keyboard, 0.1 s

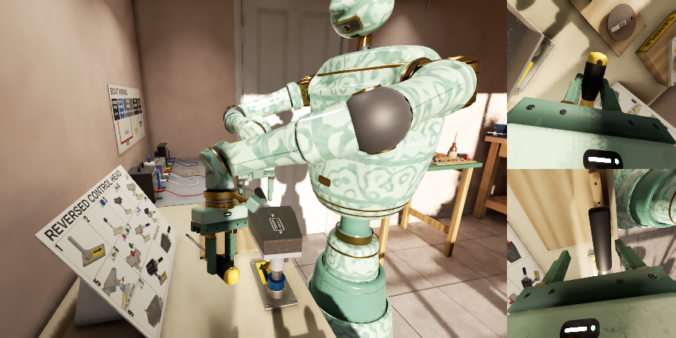R 4 303 720, 0 100 0, 98 0 21, 83. L -69 329 434, -1 96 -28, -74 -19 -64, 33. Base. Camera 455, 0 28 96, 100 1 0

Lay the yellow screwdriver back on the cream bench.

L> f19 w13 i1 l2 x10
